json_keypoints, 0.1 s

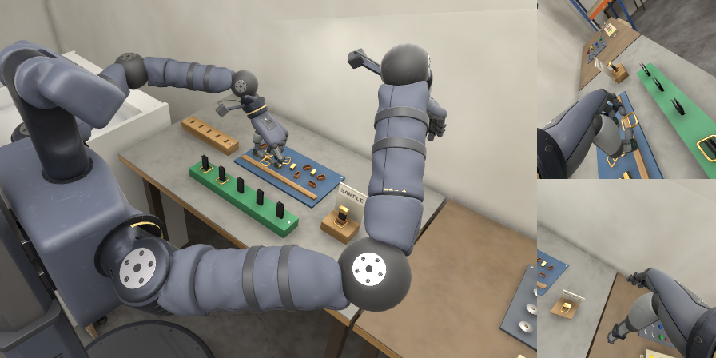R 579 -321 333, 0 0 -100, 100 0 0, 96, tips 15 -12 123, 21 106 124, 4 106 125, -13 107 122, -28 104 102. L 547 25 86, 0 0 -100, -10 99 0, 14, tips 17 -26 107, 17 -66 108, 6 -43 66, -10 -40 58, -21 -40 53. Base. Camera -74 -611 802, 53 54 -66, 73 -68 3
{"right": {"points": [579.5, -321.3, 452.9, 521.3, -321.1, 332.9, 637.3, -321.2, 332.8], "thumb": [14.9, -12.0, 123.1], "index": [21.1, 105.7, 124.2], "middle": [3.9, 106.3, 125.3], "ring": [-12.5, 106.7, 121.6], "little": [-28.2, 104.4, 102.2]}, "left": {"points": [546.5, 24.6, 205.6, 545.1, 42.1, 85.6, 548.7, 8.1, 85.5], "thumb": [17.2, -25.5, 107.2], "index": [17.3, -65.9, 108.3], "middle": [6.3, -43.5, 66.0], "ring": [-9.6, -39.9, 58.4], "little": [-21.1, -39.7, 52.7]}, "base": [0.0, 0.0, 0.000]}

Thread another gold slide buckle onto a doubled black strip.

{"right": {"points": [579.1, -320.6, 453.1, 521.2, -320.6, 333.1, 637.2, -320.6, 333.1]}, "left": {"points": [494.6, 26.9, 218.1, 493.7, 37.1, 98.1, 495.9, 17.3, 98.1], "thumb": [17.1, -30.8, 104.8], "index": [18.4, -58.9, 105.6], "middle": [6.3, -43.5, 64.0], "ring": [-9.6, -40.9, 57.4], "little": [-21.1, -40.6, 51.6]}}
